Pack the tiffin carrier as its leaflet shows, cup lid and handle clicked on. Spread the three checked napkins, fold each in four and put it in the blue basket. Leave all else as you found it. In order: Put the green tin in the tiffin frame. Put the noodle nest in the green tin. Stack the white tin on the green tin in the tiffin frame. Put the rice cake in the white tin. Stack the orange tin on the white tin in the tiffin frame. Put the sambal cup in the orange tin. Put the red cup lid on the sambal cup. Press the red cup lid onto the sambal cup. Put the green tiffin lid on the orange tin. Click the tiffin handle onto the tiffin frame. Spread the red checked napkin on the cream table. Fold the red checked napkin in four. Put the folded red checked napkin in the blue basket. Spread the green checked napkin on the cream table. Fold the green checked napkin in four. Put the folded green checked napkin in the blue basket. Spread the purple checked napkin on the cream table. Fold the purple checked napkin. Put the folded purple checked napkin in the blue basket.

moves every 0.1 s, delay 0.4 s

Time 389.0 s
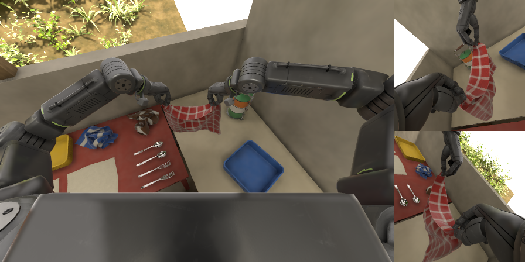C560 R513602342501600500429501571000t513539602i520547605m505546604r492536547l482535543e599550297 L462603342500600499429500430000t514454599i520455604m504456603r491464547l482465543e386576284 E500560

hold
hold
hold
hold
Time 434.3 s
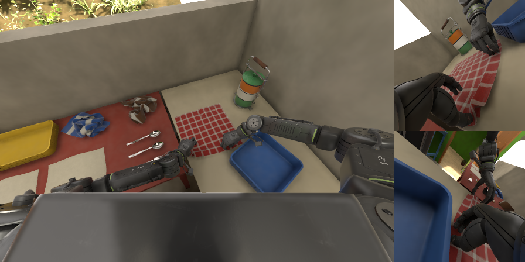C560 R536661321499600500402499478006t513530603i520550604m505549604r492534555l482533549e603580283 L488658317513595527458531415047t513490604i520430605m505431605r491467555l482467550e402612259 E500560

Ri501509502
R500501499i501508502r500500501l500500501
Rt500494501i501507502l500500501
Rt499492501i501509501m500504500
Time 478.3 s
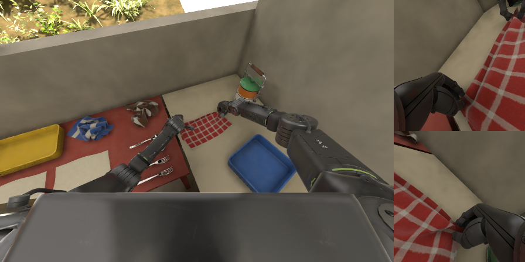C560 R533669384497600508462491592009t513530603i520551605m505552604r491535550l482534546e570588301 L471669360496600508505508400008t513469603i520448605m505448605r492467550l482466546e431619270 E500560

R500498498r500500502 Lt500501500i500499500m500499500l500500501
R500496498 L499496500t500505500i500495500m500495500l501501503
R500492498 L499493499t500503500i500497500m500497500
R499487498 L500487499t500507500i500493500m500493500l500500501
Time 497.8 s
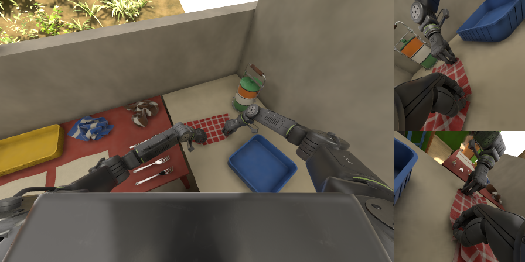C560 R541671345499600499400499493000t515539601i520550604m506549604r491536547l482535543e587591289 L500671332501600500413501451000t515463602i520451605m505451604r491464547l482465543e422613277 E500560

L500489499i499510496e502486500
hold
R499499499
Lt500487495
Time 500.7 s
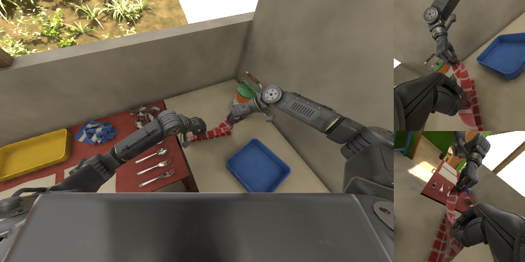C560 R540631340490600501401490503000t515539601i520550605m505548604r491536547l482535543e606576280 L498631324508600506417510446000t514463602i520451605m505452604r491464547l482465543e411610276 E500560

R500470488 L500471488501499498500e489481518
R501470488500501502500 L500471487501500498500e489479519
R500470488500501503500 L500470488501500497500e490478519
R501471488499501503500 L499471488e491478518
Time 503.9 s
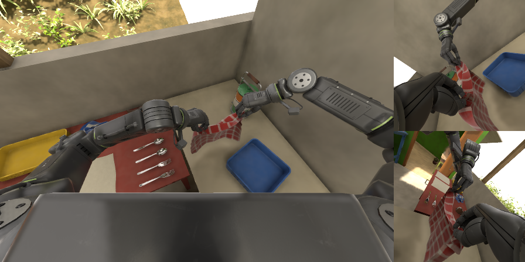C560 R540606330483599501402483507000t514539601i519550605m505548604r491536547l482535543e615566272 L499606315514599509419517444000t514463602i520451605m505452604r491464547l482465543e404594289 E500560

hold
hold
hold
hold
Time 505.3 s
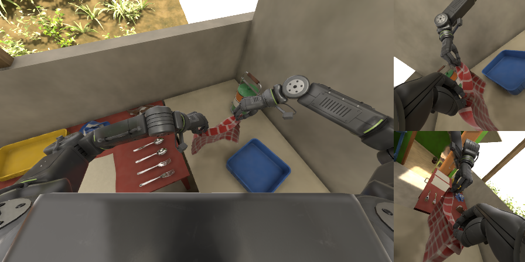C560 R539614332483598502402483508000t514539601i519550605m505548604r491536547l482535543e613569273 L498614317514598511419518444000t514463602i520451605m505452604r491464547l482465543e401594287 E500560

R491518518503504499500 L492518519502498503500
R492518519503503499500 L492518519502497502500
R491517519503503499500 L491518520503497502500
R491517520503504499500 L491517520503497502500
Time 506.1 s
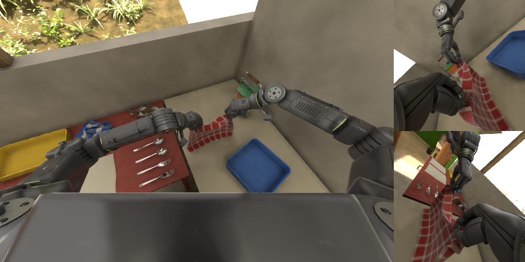C560 R534627345485598510402484515000t514539601i519550605m505548604r491536547l482535543e606576281 L493627330507599515422515440000t514463602i520451605m505452604r491464547l482465543e401597284 E500560

R492517520503503500500 L492517520502498502500
R491517520503503499500 L492517520502498502500
R491517520503503499500 L491516520502498502500
R491517520503503499500 L491517520502497502500
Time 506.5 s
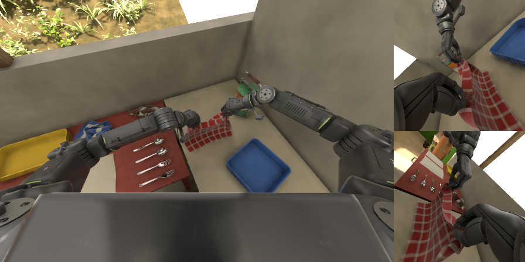C560 R532633352486598513403484518000t514539601i519550605m505548604r491536547l482535543e601580285 L491633337503598518423514437000t514463602i520451605m505452604r491464547l482465543e402598284 E500560

R491516520503503500500 L491516520502497502500
R491516520502503500500 L492516520
R491516520502503500500 L492516520502498501500
R491517520502503500500 L492517520502498501500
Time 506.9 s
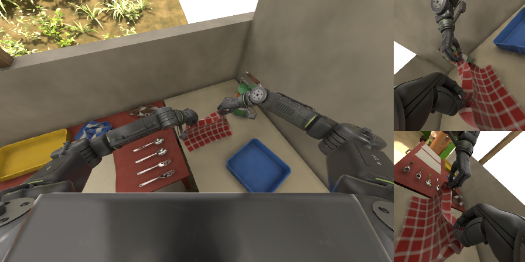C560 R529639359487598516404484521000t514539601i519550605m505548604r491536547l482535543e595584289 L488639344501598520424513436000t514463602i520451605m505452604r491464547l482465543e404598285 E500560

R491517520502504500500 L491517521502497502500
R492516520503503499500 L491516521502497502500
R492516520503503499500 L492516521502497502500
R492516520503503499500 L492516520502497502500
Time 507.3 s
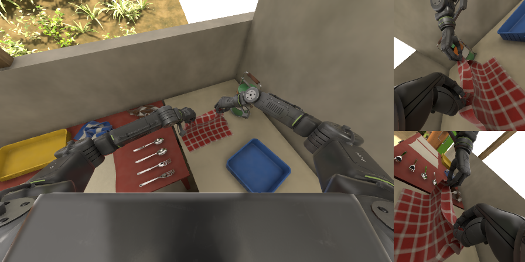C560 R526645367487597519404483524000t514539601i519550605m505548604r491536547l482535543e587587293 L485645351498598521426513434000t514463602i520451605m505452604r491464547l482465543e406599286 E500560

R491516521502503499500 L492516520502497502500
R491515521502503499500 L491515521502496501500
R491514521501503499500 L491515521501495501500
R491514520502503499500 L492514520501495501500
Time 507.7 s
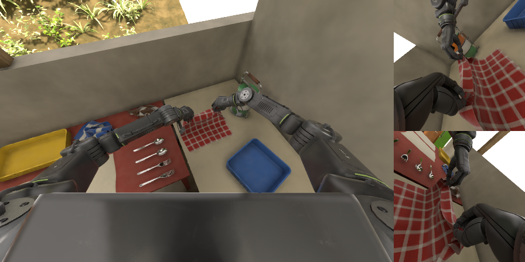C560 R524651374488597522405483527000t514539601i519550605m505548604r491536547l482535543e578590296 L483651358496597523428513432000t514463602i520451605m505452604r491464547l482465543e409600287 E500560

R492512517 L493512517501496501500
R493509512501502499500 L495509513501497501500
R496505506 L496505508
L498502503
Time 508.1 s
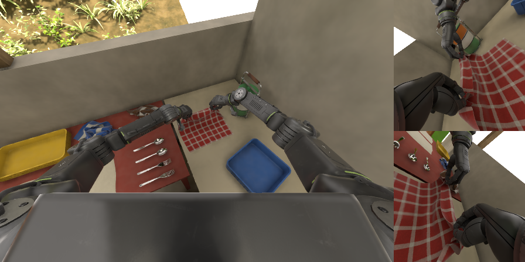C560 R521656382490597523406483529000t514539601i519550605m505548604r491536547l482535543e565591301 L480656366493597524431513429000t514463602i520451605m505452604r491464547l482465543e413601289 E500560

hold
hold
hold
hold
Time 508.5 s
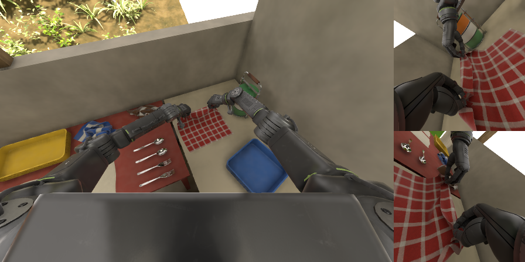C560 R519660386491597524406483531000t514539601i519550605m505548604r491536547l482535543e554589304 L478659370491597524433512427000t514463602i520451605m505452604r491464547l482465543e416601290 E500560

hold
R501497495500498500500 L502499496
R504496492499496499500 L504498492499500500500
R507495487498493498500 L508497487498499500500
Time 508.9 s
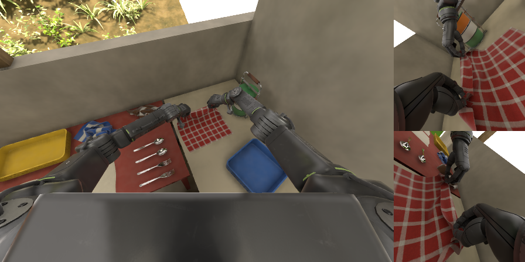C560 R519660387491597524406483531000t514539601i519550605m505548604r491536547l482535543e553589305 L478660370491597524433512427000t514463602i520451605m505452604r491464547l482465543e416601290 E500560

R510494484497491498500 L510496484497499500500
R511494481497489498500 L512495482497499500500
R511494481497490498500 L512495482497499500500
R511497481497491497500 L511497481497500499500e499500500
R510499481497493497500 L511499480496501499500e499500500
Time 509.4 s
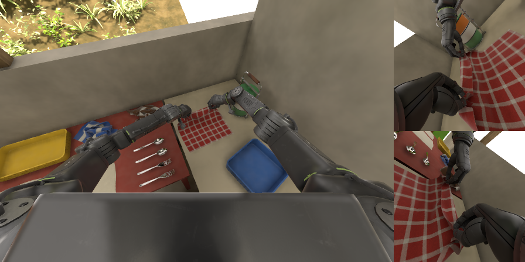C560 R521659384491597522404485525000t514539601i519550605m505548604r491536547l482535543e558589304 L480659367491597522434511426000t514463602i520451605m505452604r491464547l482465543e416602289 E500560

R509501480497494498500e517499496 L510501480496503499500
R509501480497495498500e517499496 L510502480496504499500
R509502480497495498500e515499496 L510502480496504499500
R509502481497494498500e512501495 L510503480496504499500
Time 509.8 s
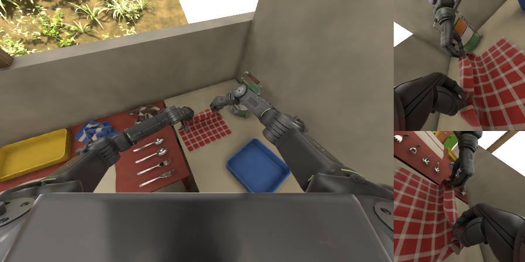C560 R524658378492598518402489515000t514539601i519550605m505548604r491536547l482535543e565590302 L484658361492598519434509425000t514463602i520451605m505452604r491464547l482465543e415602288 E500560

R508504481497494498500e509501496 L509504480496504499500
R508505481496495498500e507502496 L509505481496504499500
R508507482496495498500 L508506482496503499500
R508507482496495497500 L508507482495503498500
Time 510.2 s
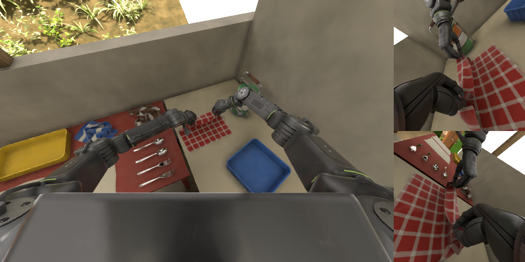C560 R527659372493599514401492509000t514539601i519550605m505548604r491536547l482535543e571590300 L487659355493599515431506428000t514463602i520451605m505452604r491464547l482465543e415603287 E500560

R507507482496495498500 L508508481495503498500
R507507482496495498500 L508508481496504498500
R508508483496495498500 L508509481496504498500
R507510484497494498500 L508510482496504498500
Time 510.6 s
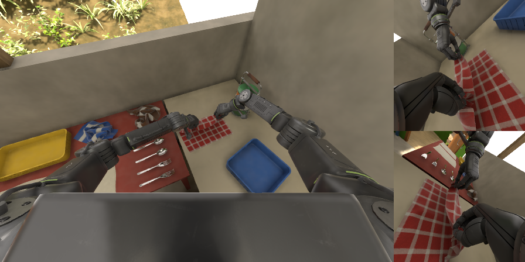C560 R530662366495599510400495504000t514539601i519550605m505548604r491536547l482535543e574591298 L490661349495599510428503431000t514463602i520451605m505452604r491464547l482465543e415604286 E500560

R506512485497494498500 L507512484496503498500
R506513486497494498500 L506514485497502499500
R506514486497494498500 L506515486497502499500
R505514487497494498500 L506515486497502499500
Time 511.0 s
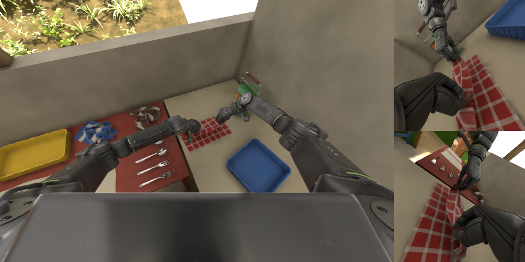C560 R533665361497600505400497498000t514539601i519550605m505548604r491536547l482535543e576592297 L493664343498600505425502434000t514463602i520451605m505452604r491464547l482465543e415605285 E500560

R504512488498495499500 L505513488
R503509491499496499500 L503510491498501499500
R502505494 L502506494499501499500
hold
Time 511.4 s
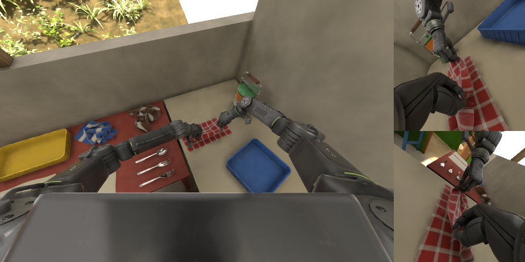C560 R535669356499600502400499491000t514539601i519550605m505548604r491536547l482535543e574593296 L495669338499600502423500436000t514463602i520451605m505452604r491464547l482465543e416607283 E500560

hold
hold
R500500498500499500500 L500501499
R501503497 L500503498500501500500
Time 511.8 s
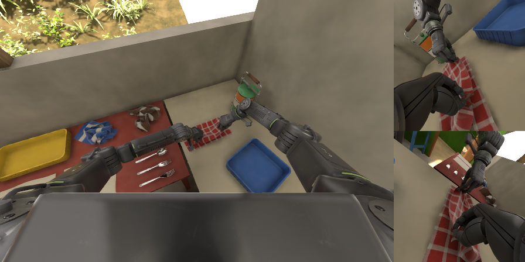C560 R536672354499600501401500487000t514539601i519550605m505548604r491536547l482535543e573594296 L496672336500600500423500437000t514463602i520451605m505452604r491464547l482465543e417608283 E500560

R502506495499498500500 L500506497
R502508494499497499500 L500509496501502500500
R502509493500496499500 L501510495501502500500
R502510493500496499500 L501511495500502500500
R503511493500496500500 L501511495500502500500
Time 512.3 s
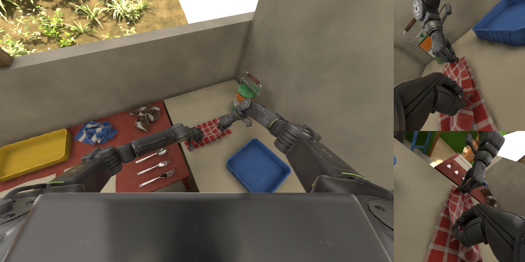C560 R536673354499600500401500486000t514539601i519550605m505548604r491536547l482535543e572594296 L496673336500600500422500437000t514463602i520451605m505452604r491464547l482465543e417608283 E500560

R503511494500495500500 L500511496500503500500
R502511495500495500500 L500511497
R501511496500495499500 L500511498500503500500
R500509497500495499500 L500509497
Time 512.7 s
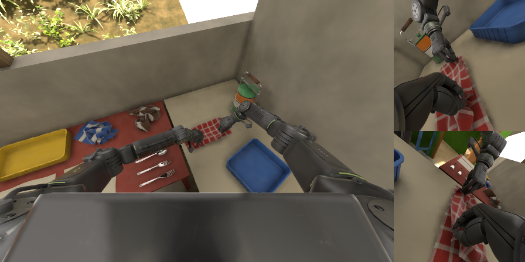C560 R537676352500600500402500482000t514539601i519550605m505548604r491536547l482535543e569595297 L497677334500600500421500439000t514463602i520451605m505452604r491464547l482465543e419609282 E500560

R499506496e456494513 L500507498
R499502495500498500500e466494509 L500504498
Re481497505
hold
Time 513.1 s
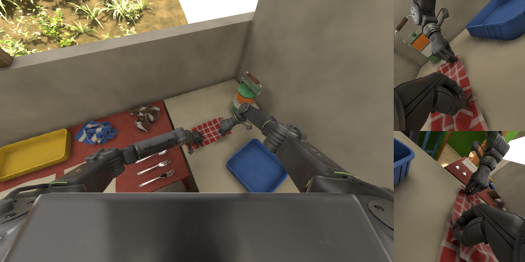C560 R538681351500600500403500477000t514539601i519550605m505548604r491536547l482535543e560596299 L497681334500600500419500441000t514463602i520451605m505452604r491464547l482465543e420609282 E500560

hold
hold
hold
hold
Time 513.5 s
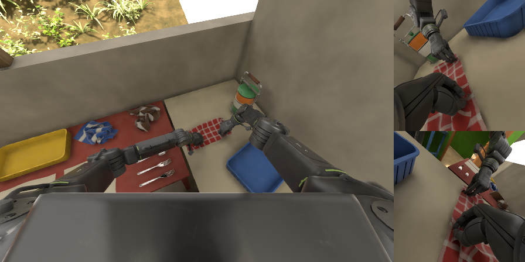C560 R538682351500600500403500474000t514539601i519550605m505548604r491536547l482535543e552594301 L497682333500600500419500442000t514463602i520451605m505452604r491464547l482465543e421610282 E500560

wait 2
R500499498
R500499499
Re523507495
Re530509493
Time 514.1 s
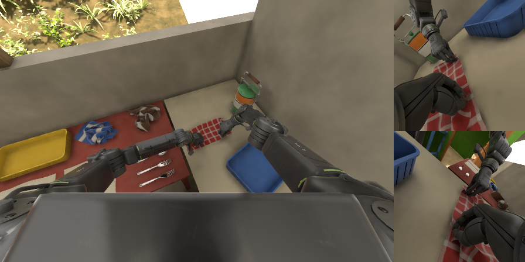C560 R538682351500600499403500474000t514539601i519550605m505548604r491536547l482535543e551594301 L497682333500600500419500442000t514463602i520451605m505452604r491464547l482465543e420610282 E500560

Re531509493
Re523508495
Re518507496
Re515507497
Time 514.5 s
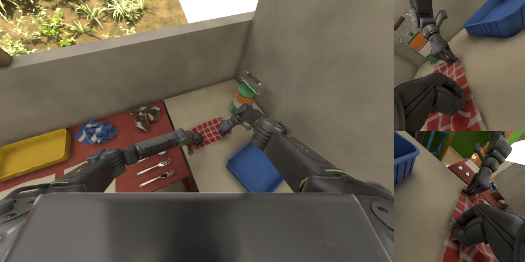C560 R538682351500600499403500474000t514539601i519550605m505548604r491536547l482535543e557595300 L497681333500600500419500442000t514463602i520451605m505452604r491464547l482465543e420609282 E500560

Re513507497
Re512507498 Le496505503
Re511507498 Le496506504
Re511507499 Le496506503
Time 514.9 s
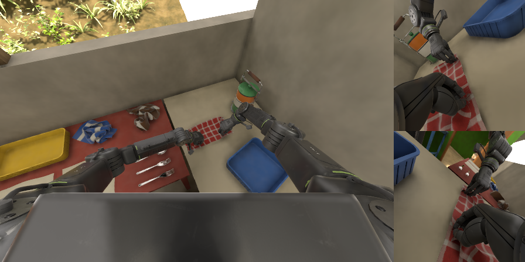C560 R538679351500600500403500474000t514539601i519550605m505548604r491536547l482535543e565595298 L497679333500600500419500442000t514463602i520451605m505452604r491464547l482465543e419609282 E500560

Re510507499 L500499499500501500500e497507503
Re509507499 Le497508502
Re508507499 Le497508502
Re508507499 Le497508502
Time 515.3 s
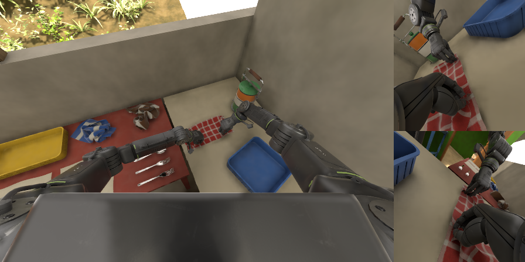C560 R538676351500600500403500474000t514539601i519550605m505548604r491536547l482535543e570594297 L497676333500600500419500442000t514463602i520451605m505452604r491464547l482465543e417608283 E500560

Re507507500 Le497507503
Re506507500 Le497507503
Re506506500 Le498507502
Re505506500 Le498507502
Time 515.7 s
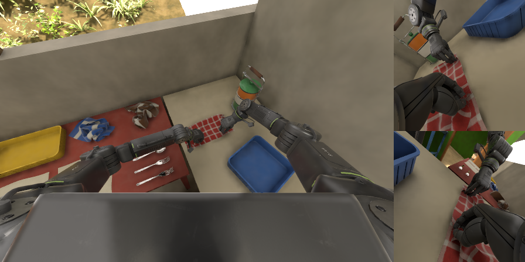C560 R538672351500600500403500474000t514539601i519550605m505548604r491536547l482535543e574593296 L497672333500600500418500442000t514463602i520451605m505452604r491464547l482465543e416607284 E500560

hold
Re503505500 Le498506502
hold
Re503505501 Le498506502
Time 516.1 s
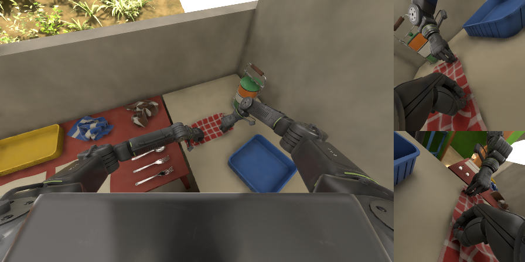C560 R538669351500600500403500474000t514539601i519550605m505548604r491536547l482535543e577592296 L497669333500600500418500442000t514463602i520451605m505452604r491464547l482465543e415606284 E500560

hold
hold
Re500503501 Le500503502
hold
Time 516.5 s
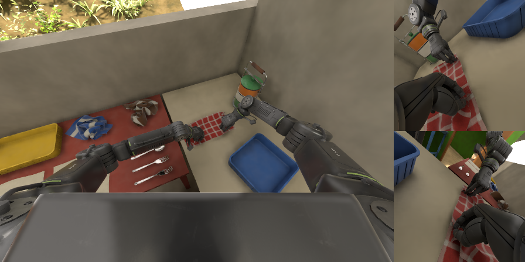C560 R538666351500600500403500474000t514539601i519550605m505548604r491536547l482535543e578591296 L497666333500600500418500442000t514463602i520451605m505452604r491464547l482465543e414605284 E500560

hold
hold
hold
R500501498 L500501499
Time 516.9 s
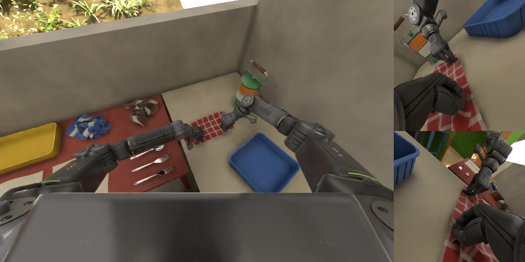C560 R538665351500600500403500474000t514539601i519550605m505548604r491536547l482535543e579590296 L497665333500600500418500442000t514463602i520451605m505452604r491464547l482465543e414605285 E500560

R500502498 L500502499
Rt500506498i499494498m500496498r500500501l500500501 Lt500492497i499508497m500505498r500500501l500500501
Rt499495501i500499499m500501500r501499505l501498504 L500501499t499503500i500502499m501500500r500501503l501502503
Rt498488503i501502500m500504501r501497506l501497505 Lt498510502i500497500m501496501r500502507l501502506
Rt498486503i501503500m500505501r500499506l501498505 Lt498511502i500496500m500496501r500501504
Lt498509502
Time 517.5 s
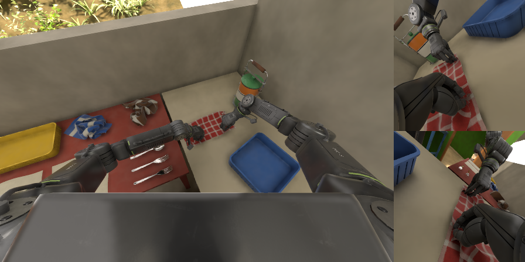C560 R538665351500600500403500474000t514539601i519550605m505548604r491536547l482535543e579591296 L497665334500600500418500442000t514463602i520451605m505452604r491464547l482465543e414605285 E500560

Rt500494501i500503501m500503501r500500503l500500502 Lt499505501i500497500m500497500r500500502
R501499500t500496500i500503500m500503500 L498500498t500504500i500496500m500496500l500500501
R502499500i500503500l500500501 L497500497t500502500i500498500m500498500
R503499500t500496500i500505500m500504500 L496500496t500506500i500495500m500495500r500500501
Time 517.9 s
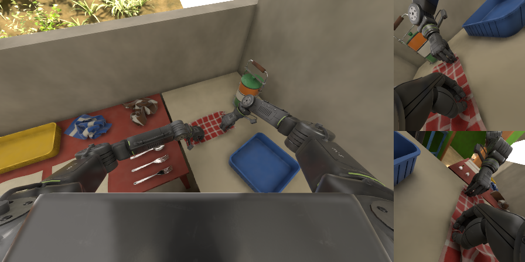C560 R538665351500600500403500474011t512528604i520552605m505552605r492534553l482533548e579591295 L497665333500600500418500442011t513472604i520448605m505448605r492466553l482467549e414605285 E500560

R504499500i500503500 L496499496i500497500m500498500r500500501
R504499500t500495500i500505500m500506500 L495500496t500510500i500493500m500494500
R504499501t500498500i500502500m500502500 L495500497t501506500i500498500m500498500
R504499501t500494500i500506500m500506500 L495500497t500507500i500494500m500493500
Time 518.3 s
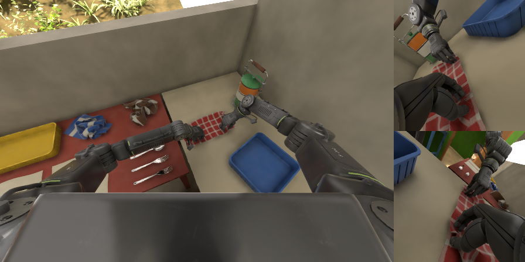C560 R538665351500600500403500474020t512523604i520555605m505555605r492534556l482533550e579591296 L496665333500600500418500442018t512476604i520445605m505445605r492466554l482467550e413605284 E500560

R504499500t500497500i500502500m500502500 L496499496t500501500i500497500m500497500
R504500500t500493500i500507500m500507500 L496499496t500505500i500493500m500493500
R505500500t500498500i500502500m500502500 L496500496t500501500i500497500m500497500
R504499500t500493500i500507500m500507500 L496500497t500506500i500493500m500493500
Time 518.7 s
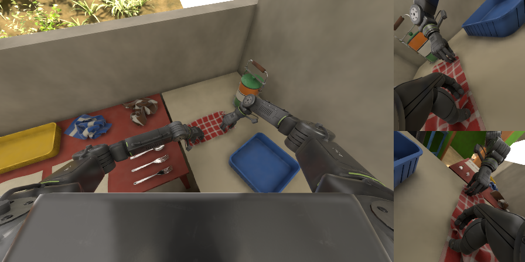C560 R540665351500600500403500474028t512519604i520560605m505560605r492534556l482533550e579590296 L495665332500600500418500442031t513484604i520440605m505440605r492466555l482467550e412605283 E500560

R504499500t501498500i500502500m500502500 L496500497t500502500i500498500m500498500
R504499500t501493500i500507500m500507500 L495500496t500507500i500494500m500493500
R504499501t500498500i500502500m500501500 L495500496t500502500i500499500m500497500
R504499501t500493500i500506500m500506500 L495499496t500507500i500494500m500492500
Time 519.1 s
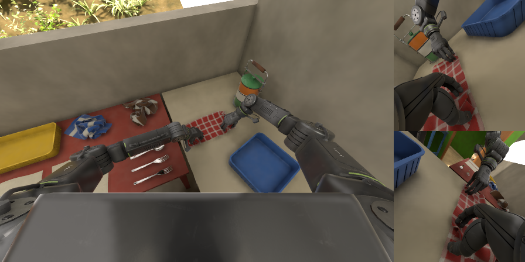C560 R541665352500600500403500474039t512514604i520565605m505566605r492534556l482533550e579590296 L494665331500600500418500442041t513487604i520434605m505434605r492466555l482467550e411605283 E500560

R504499500t500494500i500506500m500506500 L496499497t500506500i500494500m500491499
Rt500494500 Lm500492499
Lm500498500
Lm500502501
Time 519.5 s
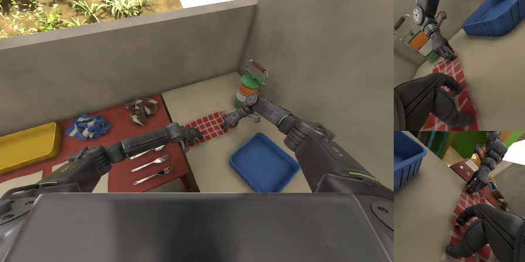C560 R543665352500600499403500474050t513508604i520571605m505571605r492534556l482533550e579590296 L492665330500600500418500442051t512492604i520429605m505428605r492466555l482467550e409605282 E500560

R500499499
Lm500502500
hold
hold
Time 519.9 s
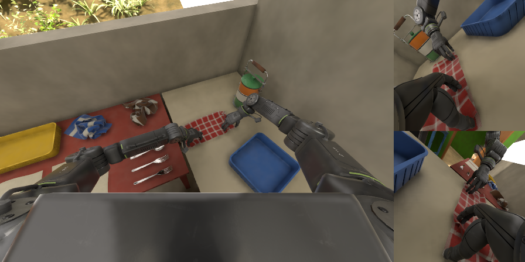C560 R544665353500600500403500474061t513502604i520577605m505577605r492534556l482533550e579590296 L492665330500600500418500442063t512498605i520423605m505421605r492466555l482467550e409605281 E500560

hold
R499492499t500502500i500498500m500499500 L500495499t500499500i500502500m500501500
R498485498t500509500i499495500m500496500r500500499l500500499 L499490499t500493500i500504500m500503500r500500499
R493479495500499500500t500505500i500495500m500495500r499500500l501500500 L499483499t500498500i500503500m500502500r500500501
R485479492500498500500t500501500i500499500m500498500 L499480501t500496500i500504500m500505500
R475483488t500507500i500495500m500496500r500500499 L495483508500502500500t500493500i500505500r500501500
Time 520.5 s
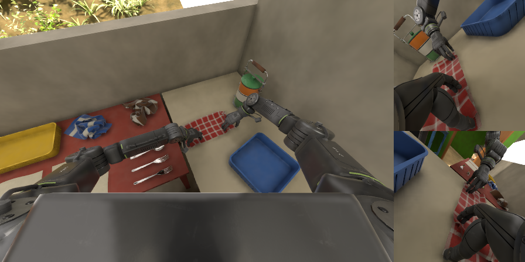C560 R544665353500600500403500474061t513502604i520576605m505577605r492534556l482533550e579590296 L492665330500600500418500442062t512498604i520424605m505423605r492466555l482467550e409604281 E500560

R467489485500497500500t500501500i500498500m500498500r501500500 L491488515500504500500t500498500i500503500m500502500r500501500
R462494482t500507500i500496500m500496500 L488493521501505500500t500496500i500503500m500502500r500500499
R460496481500497501500t500498500i500501500m500499500e496502501 L488495523500506500500t500502500i500499500m500501500r500499500
R460496481500497501500m500501500e494502503 L488496523500506500500
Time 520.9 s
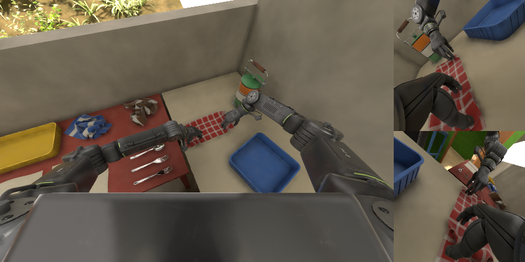C560 R540659351500600500404500473052t513508605i520572605m505572605r491533555l482533550e583588295 L491660331500600500418500443052t512492605i520429605m505428605r492466556l482467550e407603283 E500560

R460496481500497501500t500496500m500501500r499500500e492502504 L488496523500506500500
R460496481500497500500t500498500 L487496522501506499500
R460496481500497500500 L487495523501506499500
R460498482500497500500 L487498523501506500500
